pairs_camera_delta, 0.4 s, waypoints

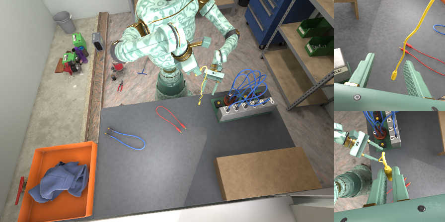R 123 -162 665, 53 28 80, 20 87 -45, 11. L 241 -113 974, -30 94 15, -91 -33 24, 50. Base. Camera 1028, -7 -45 -89

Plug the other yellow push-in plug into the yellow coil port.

R: position x=+0 y=+0 z=+0 grip=-10 | base forward=+0 left=+0 turn_left=+0.0
